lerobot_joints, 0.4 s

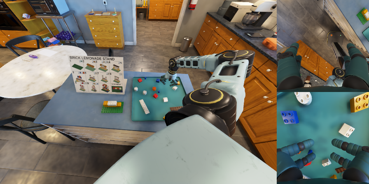R joints 55 92 -86 82 -84 60 -40, 342 -588 61, 0 1 -100, -88 -48 0, 34, tips 19 -25 109, 19 26 110, -19 25 109, -19 -25 109. L joints 2 136 27 86 139 -113 108, 355 353 565, 0 0 -100, 0 -100 0, 112, tips 19 66 131, 19 -66 131, -19 -66 131, -19 66 131. Torso joints 803. Base. Head -41 52. Camera 108 -50 646, 46 -40 -79, -66 -75 0
{"right_j1.pos": 55.0, "right_j2.pos": 91.8, "right_j3.pos": -85.6, "right_j4.pos": 82.4, "right_j5.pos": -84.1, "right_j6.pos": 60.0, "right_j7.pos": -39.6, "right_grip.pos": 31, "right_thumb_x.pos": 18.6, "right_thumb_y.pos": -25.0, "right_thumb_z.pos": 109.3, "right_index_x.pos": 18.6, "right_index_y.pos": 25.5, "right_index_z.pos": 109.9, "right_middle_x.pos": -18.6, "right_middle_y.pos": 25.0, "right_middle_z.pos": 109.3, "right_ring_x.pos": -18.6, "right_ring_y.pos": -24.8, "right_ring_z.pos": 109.3, "left_j1.pos": 1.8, "left_j2.pos": 135.6, "left_j3.pos": 27.2, "left_j4.pos": 86.3, "left_j5.pos": 138.7, "left_j6.pos": -113.1, "left_j7.pos": 107.8, "left_grip.pos": 100, "left_thumb_x.pos": 18.6, "left_thumb_y.pos": 66.1, "left_thumb_z.pos": 131.1, "left_index_x.pos": 18.6, "left_index_y.pos": -66.1, "left_index_z.pos": 131.0, "left_middle_x.pos": -18.6, "left_middle_y.pos": -66.1, "left_middle_z.pos": 131.0, "left_ring_x.pos": -18.6, "left_ring_y.pos": 66.1, "left_ring_z.pos": 131.1, "t1.pos": 803.2, "forward.pos": 0.0, "left.pos": 0.0, "turn_left.pos": 0.0, "pan.pos": -41.4, "tilt.pos": 52.4}

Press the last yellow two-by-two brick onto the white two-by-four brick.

{"right_j1.pos": 50.3, "right_j2.pos": 87.4, "right_j3.pos": -87.8, "right_j4.pos": 56.3, "right_j5.pos": -68.2, "right_j6.pos": 58.4, "right_j7.pos": -82.7, "right_grip.pos": 31, "right_thumb_x.pos": 18.6, "right_thumb_y.pos": -25.2, "right_thumb_z.pos": 109.1, "right_index_x.pos": 18.6, "right_index_y.pos": 25.3, "right_index_z.pos": 109.8, "right_middle_x.pos": -18.6, "right_middle_y.pos": 24.7, "right_middle_z.pos": 109.2, "right_ring_x.pos": -18.6, "right_ring_y.pos": -24.6, "right_ring_z.pos": 109.3, "left_j1.pos": 1.7, "left_j2.pos": 135.6, "left_j3.pos": 27.2, "left_j4.pos": 86.2, "left_j5.pos": 138.6, "left_j6.pos": -113.1, "left_j7.pos": 107.7, "left_grip.pos": 100, "left_thumb_x.pos": 18.6, "left_thumb_y.pos": 66.1, "left_thumb_z.pos": 131.1, "left_index_x.pos": 18.6, "left_index_y.pos": -66.1, "left_index_z.pos": 131.0, "left_middle_x.pos": -18.6, "left_middle_y.pos": -66.1, "left_middle_z.pos": 131.0, "left_ring_x.pos": -18.6, "left_ring_y.pos": 66.1, "left_ring_z.pos": 131.1, "t1.pos": 803.2, "forward.pos": -0.1, "left.pos": 0.0, "turn_left.pos": 0.0, "pan.pos": -41.2, "tilt.pos": 52.4}
